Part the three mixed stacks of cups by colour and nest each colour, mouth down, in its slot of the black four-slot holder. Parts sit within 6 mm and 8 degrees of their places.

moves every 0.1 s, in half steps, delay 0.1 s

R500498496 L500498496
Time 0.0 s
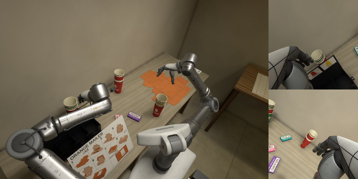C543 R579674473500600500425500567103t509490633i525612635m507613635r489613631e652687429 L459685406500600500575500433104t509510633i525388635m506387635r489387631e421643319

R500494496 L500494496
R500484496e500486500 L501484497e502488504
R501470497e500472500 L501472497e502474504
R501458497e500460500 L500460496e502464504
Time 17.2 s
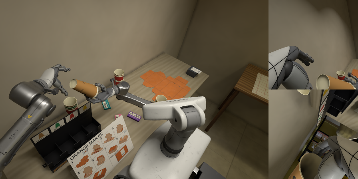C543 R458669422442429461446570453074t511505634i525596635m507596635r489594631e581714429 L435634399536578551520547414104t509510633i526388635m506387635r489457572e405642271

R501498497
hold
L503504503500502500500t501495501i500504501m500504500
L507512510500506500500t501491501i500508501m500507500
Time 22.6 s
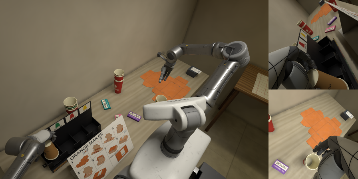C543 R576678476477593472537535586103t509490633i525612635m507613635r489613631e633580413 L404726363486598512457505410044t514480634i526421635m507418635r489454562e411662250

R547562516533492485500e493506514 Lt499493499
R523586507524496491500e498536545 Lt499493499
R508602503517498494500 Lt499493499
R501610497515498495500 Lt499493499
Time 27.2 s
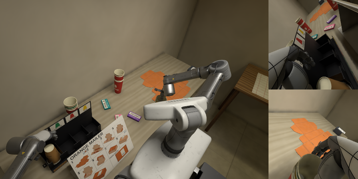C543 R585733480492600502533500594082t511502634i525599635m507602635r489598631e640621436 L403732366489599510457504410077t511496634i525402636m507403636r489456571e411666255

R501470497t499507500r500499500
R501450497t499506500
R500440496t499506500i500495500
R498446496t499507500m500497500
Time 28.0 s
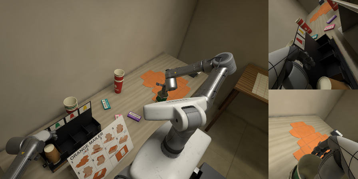C543 R585719480492600503533500594079t511504634i525598635m507600635r489597631e638607432 L403732366489599510457504410077t511496634i525402636m507402636r489456571e411666255

Rt498505500r500499500
R501498497t498504500i500497500m500499500
Rt498503500 Lt500502500i500498500m500498500
R501488497t498506500i499496500r500499500 L502490495t499505500i500495500m500495500
R501476497t498506500 L504476494t499508500i500492500m500492500e497482497
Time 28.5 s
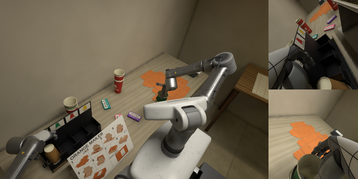C543 R585719480492600502533500594078t511504634i525597635m507599635r489596631e638606432 L403732366489599510457504410080t511497634i525401636m507401636r489456571e411665254

R501450497t499508500i499494500m500497500r500499500 L511448491t499509500i500493501m500490500e494466492
R501424497t498508500 L517422490502498499500t499509499i500491500m500490500
R493404494498500501500t498508500r500499500 L526402495504492498500
R483398488493502503500t498507500r500499500 L533390505507486497500i500497499
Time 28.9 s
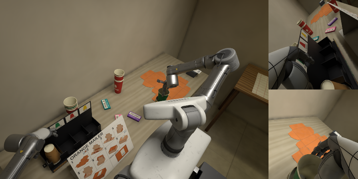C543 R585707480492600503533500594076t511505634i525596635m507598635r489595631e634593425 L405720365489599511458505409103t509509633i526390636m507389636r489456571e410657251

R465410481481504506500t498506500m500499500 L544388524513478494500
R443430476468508512500t498505500i500496500 L552392542518472492500
R421456470456510515500t498504500i500497500 L555396554522468490500
R405474464448512521500t498503500m500501500 L556396560523468487500
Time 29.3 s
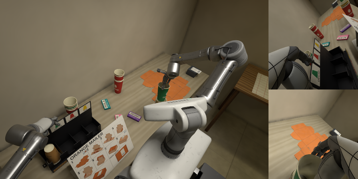C543 R576690475486598488537517591075t511505634i525596635m506597635r489595631e633586421 L414697371491598518475516404104t509510633i526389635m507387636r489456571e409654251

R398484459445512523500t498502500 L553396559524472485500
R399486456445512525500t499502500m500499500 L547394555524478480500
R400486453444512528500t498503500m500499500e519712590 L542392549524484476500
R399486452445514529500t498505500r500499500 L536388545523488470500
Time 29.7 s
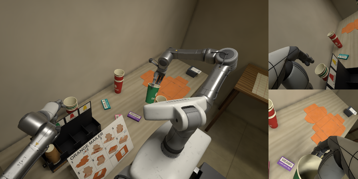C543 R554686467468584455539555574076t511504634i525596635m507597635r489595631e638616436 L425675383498594533496533406104t509510633i526389635m507387636r489456571e408656259

R393488448445512529500t498504500 L531384543521494464500
R392490446445512529500t498504500 L521382541518498459500
R391488444446512531500t498503500 L519390537517500459500
R392488446449514532500t498503500 L517402532514498463500
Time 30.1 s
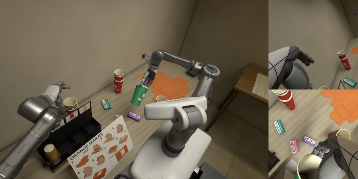C543 R531682456448552432529585543076t511504634i525596635m506597635r489594631e629645447 L432651394521587545511544411104t509510633i526389635m507387636r489456571e406652269

R394488445450514536500t499503500i500498501 L515422524511498471500
R395488444451514538500t499503500 L514446516507498481500
R395490444451516538500t499503500 L510472507505498491500
R393490443451516538500t498505500i500496500m500499500r500499500
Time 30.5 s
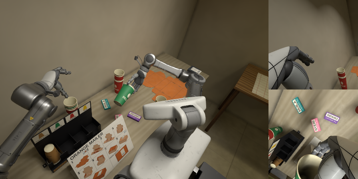C543 R508678445434512426508599508076t511504634i525596636m506597635r489594631e618667450 L436636399535579550520546414104t509510633i526389635m507387636r489456571e405650275

R390490442452516539500t498507500i500495500
R389490441455514540500t498508500i500495500
R389490441456516542500t498508500i499495500m500498500r500499500
R389490441456516544500t498506500
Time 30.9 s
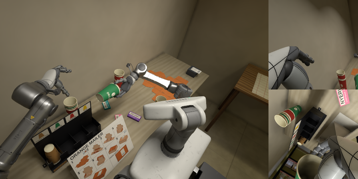C543 R487675436430474434483596479075t511505634i526596636m507597635r489593631e607685446 L436636399535578551521547414104t509510633i526389635m507387636r489456571e406650275

R397492444459516541500t498504500i499496500m500499500
R409492449466514535500t498503500i500497500
R429494460473512528500t499503500
R454496471482508519500t499502500i500498500m500501500
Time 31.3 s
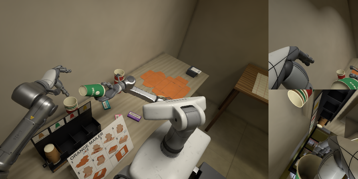C543 R466671426437438453455578457074t511505634i525595635m506596635r489593631e588709433 L436636399535578551521547414104t509510633i526389635m507387636r489456571e406650275

R477498484492506510500t499502500
Rt499502500
R502500499t499502500
Rt499502500
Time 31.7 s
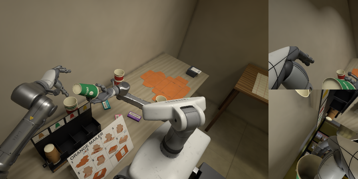C543 R459670423442429461446570453075t511505634i526596635m507597635r489593631e581716426 L435636399535578551521547414104t509510633i526389635m507387636r489456571e406650275

Rt499502500 L502498499
Rt499502500
Rt499502500
Rt499502500
R504498500t499503500 L504496500
Rt499503500
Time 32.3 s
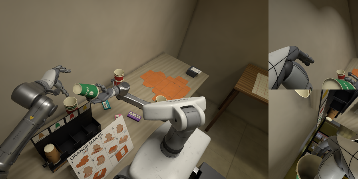C543 R459670423442429461446570453076t511504634i526596635m507597635r489593631e581716426 L435636399535578551521547414104t509510633i526389635m507387636r489456571e406650275

R502498499t499503500 L502498499
Rt499503500
Rt499503500 L503500497
L510504493502492499500
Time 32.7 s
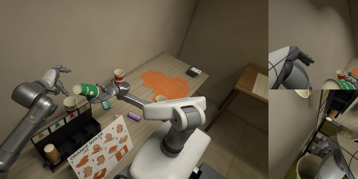C543 R459670423442429461446570453076t511504634i526596635m507597635r489593631e581716426 L436636400535578551521547414104t509510633i526389635m507387636r489456571e406650275

L521510488502484499500
Rt499502500 L532518483504476498500
Rt499502500 L537522481505472496500
Rt499502500 L534520482505474496500e507540510
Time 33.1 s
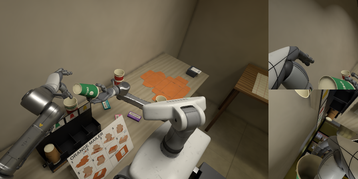C543 R459670423442429461446570453076t511504634i526596635m507597635r489593631e581716426 L439638397529577557532548418104t509510633i526389635m507387636r489456571e406654274

Rt499503500 L525512487504480498500
Rt499503500 L513506494502490499500
Rt499503500 L505502498
Rt499503500
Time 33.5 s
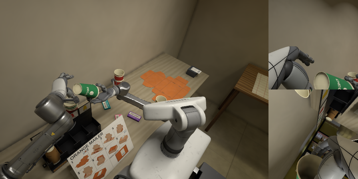C543 R459670423442429461446570453076t511504633i526596635m507597635r489593631e581716426 L443641396524575562543549424104t509510633i526389635m507387636r489456571e407661276

Rt500503500
Rt500503500 L504498498t501496501i500501500m500502500
Rt500502500 L509506505t501493501i500504500m500506500
L514514516t502490501i500506500m500509500
L518524525t502490500i500505499m500510500
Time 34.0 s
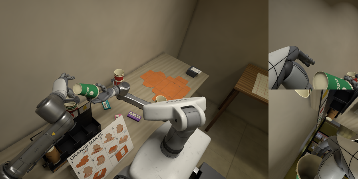C543 R459670423442429461446570453076t511504633i526596635m507597635r489593631e581716426 L444642397524575562543549424092t510502634i525396637m507393636r489456571e407663278

L521530526t502491500m500510500
L519526522t501491500i500505499m500510500
L516518515t502491500i500507500m500510500
R503498497 Lt502490500i500509500m500510500
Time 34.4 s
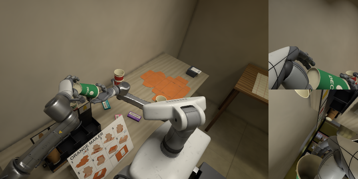C543 R459670423442429461446570453076t511504633i526596635m507597635r489593631e581716426 L448648402524575562543549424069t512490634i525403636m507407636r489456571e409668284

Ri499498500 Lt501491500i500510500m500511500
L501498497t500497500i500510500m500505500
Lt500501500i501500500m500501500
Lt500496500i500497500m500502499r500500499
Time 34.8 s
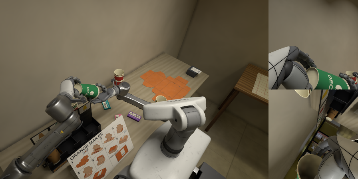C543 R459671423442429461446570453077t511503633i525597635m507597635r489593631e581716426 L448648402524575562543549424057t512487634i525414636m507412636r489456571e409668284

Rt500505501m500499500 Lt500493499i500498499m500503498r500500497
Rt500506501i500495501 Lt500493499
Rt500508501m500498500 Lt500493499i500503500m500506499r500500497
Rt500510500i500494500r500499500 Lt500494499m500507499r500500497
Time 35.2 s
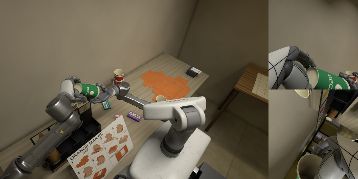C543 R459670423442429461446570453078t511503634i525597636m507597635r489593631e581716426 L448648402524575561543549424056t513485634i525412635m507412635r489456568e409668284

Rt500510500i499493500m500498500 Lt500494499r500500497
Rt499510500 Lt500493500i500502500r500500497
Rt499509500m500498500r500499500
Rt499506500i500495500 Lt500493500r500499498
R501496497t500501500i500499500m500499500 L500498496498498501500
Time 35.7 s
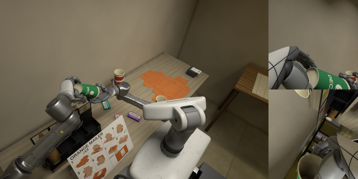C543 R459671423442429461446570453076t511504634i525597635m506596635r489592631e581716426 L448648402524575561543549424055t513484634i525414636m507413635r489456563e409668284

R499496498t500499500i500501500m500501500r500501500
Rr500502500 L500496496t500494500r500499499
R501498497t500499500i500501500m500502500r500502500 Lt500493499i500502499m500507499
Ri500501500m500502500r500502500 Lt500493499i500502500
Rt500498500i500503500m500504500r500504500 L500496496t500492499m500506500
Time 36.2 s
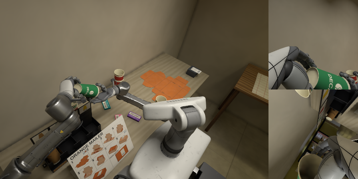C543 R459670423442429461446570453082t511501633i526600635m507599635r489594631e580716426 L447648402523576561543548424053t513484634i525415635m507414635r489455562e409667284

R504502500t499494500i500507500m500506500r500509500 L498494492t500492499
R513508505t498491500i499508500m500509500r500513500 L497492488501502502500t500492499
R528512514505498496500t499491500i499508500m500510500r500511500 L492498482497504503500t500493499
R545514521510496489500i499503500r500509500 L487512475493510510500t500493500
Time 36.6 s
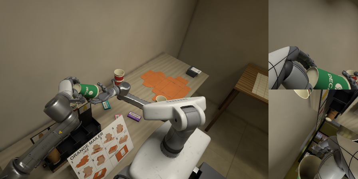C543 R461672424441430460447571454102t509491633i525610635m507609636r489607631e583716427 L446648400523576560541548423053t513483634i526415636m507414636r489455562e408666281

R569512535519494478500i500502500r500506500 L481540469488518517500t500493500
R591508544526490470500 L478568466482524524500t500493500
R605500551534488465500 L475592465478530530500t500493499
R613496554540486462500 L474608463476536533500t500493499
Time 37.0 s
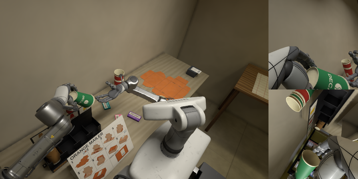C543 R475675431433446448462584462103t509490633i525612635m507612636r489613632e595707435 L442658394520584550524545414052t513483634i525415636m507415636r489455562e408662272

R616496557543486460500 L472614462476538535500t500493499e499462454
R615494555545484460500 L471614460475536536500t499494499
R614494553545484460500 L473614460475536536500t499494499
R612492552546486461500 L474614461475536536500t499494499
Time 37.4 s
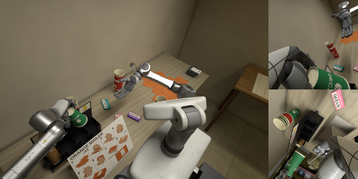C543 R502676443429491430495600492103t509490633i525612635m507612636r489613632e618675447 L435686385505596528486529405052t513483634i525415636m507415636r489455562e407655261

R612494552547486463500 L473614466476534533500t499494500
R612494552548484465500 L472612473478530530500t499494500
R613494550549484467500 L471608485484524523500t499492499i500503499m500506498
R612494548550484466500 L471602498488516517500t499492499m500507499
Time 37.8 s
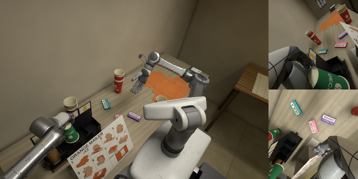C543 R523677453437527427517596521103t509490633i525612635m507612636r489613632e627656447 L429707380490598515463511408051t513483634i525415636m507415636r489455562e407655262

R611496546551486468500 L471588509493508510500t499492499
R605496542548486469500e541386466 L475570513t499492499i500502500
R579496530538490476500e529402467 L484542509t499492499
R555496519526492486500e513410470 L494518501t499492499
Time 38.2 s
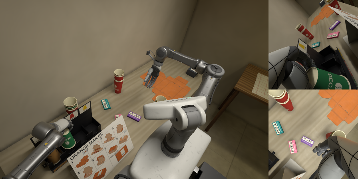C543 R547678464455565438534576555103t509490633i525612635m507612636r489613632e639627439 L423725382486598512457505410050t513483634i526416635m507416636r489455562e408664267

R542498514519494489500e508432474 L497508499t499492499
R538498511517494490500e509482487 L498506501t499492499
R540498510518496492500 L498506501t499492499
R551500514522494490500 L498506501t499492499
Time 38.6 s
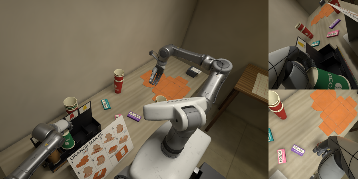C543 R553679467462574445536567565103t509490633i525612635m507612636r489613632e640620436 L422727382486598512457505410050t513482634i526417635m507416636r489455562e408665268

R575500525536490483500 Lt499492499
R596502531547488478500 Lt499492499
R602506535551488477500 Lt499492499
R594518532547488478500 Lt499492499
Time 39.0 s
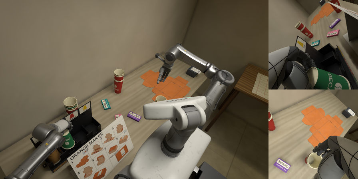C543 R573681475476592469538538585103t509490633i525612635m507612636r489613631e652640429 L422728383485598512458505410049t513482634i526417635m507417636r489455562e409665268

R573538524540490482500 Lt499492499
R549562515533492485500 Lt499492499
R522586505524494491500 Lt499492499
R506602499517496494500 Lt499492499
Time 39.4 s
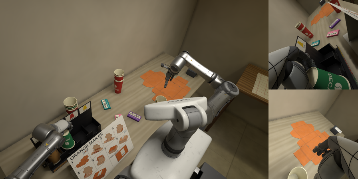C543 R585690480487599490536514592103t509490633i525612635m507612636r489613631e659648422 L422728383485598512458505410049t513482634i526417635m507417636r489455562e409665268

R500608496514496496500 Lt499492499
R498606492512496497500 Lt499492499
R498596492510498498500 Lt499493499
R498578492508498498500 Lt499493499
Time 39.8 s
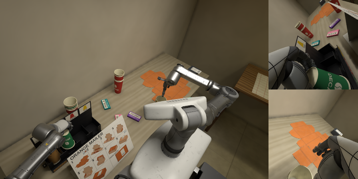C543 R585715481491600499534504594103t509490633i525612635m507612636r489613631e661656419 L422728383485598512458505410049t513482634i526417635m507417636r489455562e409665268

R499554494506498499500 Lt499493499
R499532494504498500500 Lt498493499
Lt498493499
R498502496502500499500 Lt498493499
